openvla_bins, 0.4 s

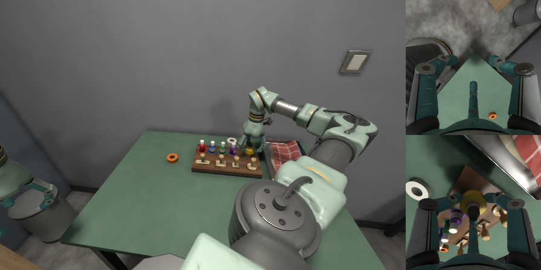R 217 60 732, 0 83 56, -5 56 -83, 46, tips 0 -31 146, 27 16 146, -27 15 146. L -423 177 361, -20 83 53, -88 -38 26, 67, tips 0 41 146, 36 -21 147, -36 -21 146. Base. Head -60 34. Camera 534, 0 -82 -57

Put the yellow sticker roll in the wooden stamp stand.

129 140 137 128 128 128 56 128 128 128 128 128 128 128 128 128 128 128 128 128 128 128 120 128 128 128 128 128 128 128 128 128 128 128 128 128 128
